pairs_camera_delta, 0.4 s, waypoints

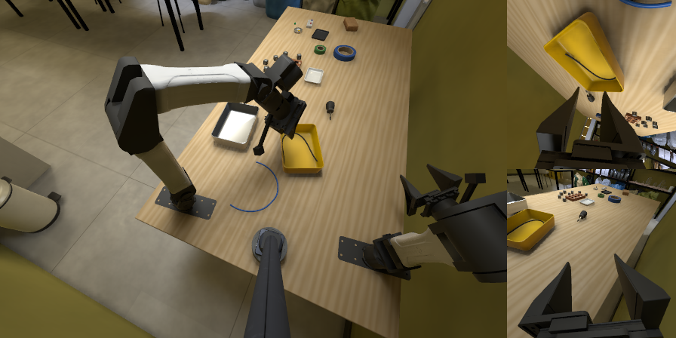R 466 11 562, -19 -63 75, 91 -40 -11, 75. L 106 -112 640, 54 18 82, -68 -48 55, 40. Camera 628, 0 -49 -87

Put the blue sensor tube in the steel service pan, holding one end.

L: position x=-36 y=+5 z=-2 rotation rx=+8.5 ry=+8.8 rz=+20.6
